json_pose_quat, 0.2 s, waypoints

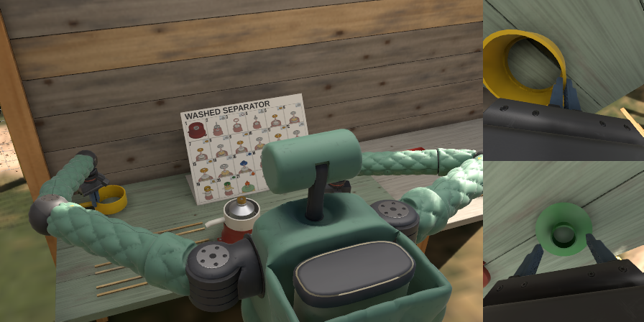R 561 -364 72, 1 0 -100, -30 -95 0, 84. L 948 528 54, 0 0 -100, -52 86 0, 5. Base. Camera -657 407 1199, 80 -26 -54, -32 -95 -2
{"right": {"position": [0.561, -0.364, 0.072], "rotation": [0.002, -0.988, 0.152, -0.003], "gripper": 0.084}, "left": {"position": [0.948, 0.528, 0.054], "rotation": [0.002, -0.268, 0.963, 0.000], "gripper": 0.005}, "base": [0.000, 0.000, 0.000]}

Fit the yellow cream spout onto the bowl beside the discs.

{"right": {"rotation": [0.002, -0.988, 0.153, 0.000]}, "left": {"position": [0.945, 0.518, 0.074], "rotation": [0.001, -0.270, 0.963, -0.001], "gripper": 0.000}}
